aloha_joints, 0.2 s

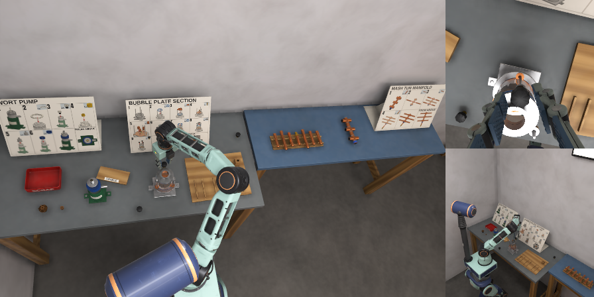R joints 40 46 68 97 135 -69 12, 530 45 189, 0 0 -100, 45 -89 0, 39. Torso joints 354. Base. Camera -142 161 1598, 44 -25 -86, -20 -96 18
[0.702, 0.806, 1.186, 1.690, 2.351, -1.212, 0.217, 0.28, 0.354, 0.000, 0.000, 0.000]

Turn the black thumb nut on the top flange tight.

[0.703, 0.807, 1.185, 1.691, 2.350, -1.210, 0.220, 0.26, 0.354, 0.000, 0.000, 0.000]
